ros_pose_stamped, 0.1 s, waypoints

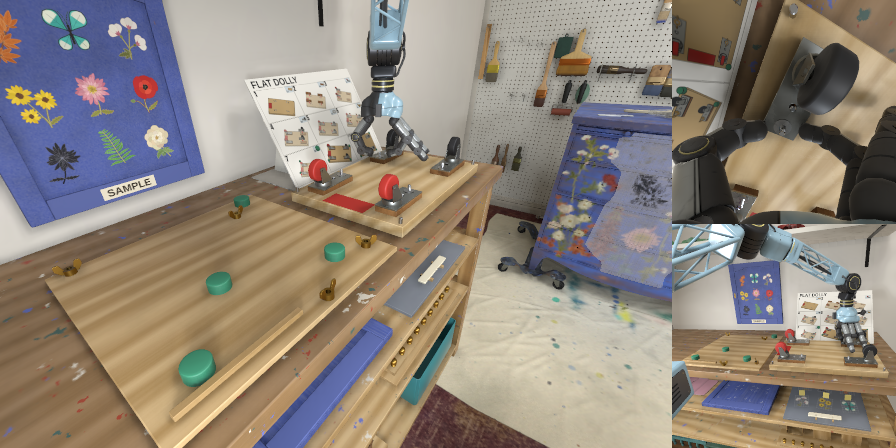R 670 -558 44, 0 0 -100, -98 -20 0, 38, tips 0 -33 158, 30 125 157, 0 28 160, -30 124 158. Base. Camera 357 304 321, 42 -77 -48, -89 -46 -4
pose: {position: {x: 0.6704, y: -0.5578, z: 0.0443}, orientation: {x: -0.774, y: 0.634, z: -0.001, w: 0.001}}
gripper: {position: 0.0378}
thumb: {thumb_x: 0.0000, thumb_y: -0.0326, thumb_z: 0.1576}
index: {index_x: 0.0303, index_y: 0.1248, index_z: 0.1570}
middle: {middle_x: 0.0000, middle_y: 0.0284, middle_z: 0.1595}
ring: {ring_x: -0.0303, ring_y: 0.1242, ring_z: 0.1575}
base: {forward: 0.0000, left: 0.0000, turn_left: 0.000}

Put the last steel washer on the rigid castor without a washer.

pose: {position: {x: 0.6698, y: -0.5572, z: 0.0444}, orientation: {x: -0.774, y: 0.634, z: -0.003, w: -0.004}}
gripper: {position: 0.0313}
thumb: {thumb_x: 0.0000, thumb_y: -0.0296, thumb_z: 0.1566}
index: {index_x: 0.0303, index_y: 0.1198, index_z: 0.1615}
middle: {middle_x: 0.0000, middle_y: 0.0239, middle_z: 0.1585}
ring: {ring_x: -0.0303, ring_y: 0.1192, ring_z: 0.1615}
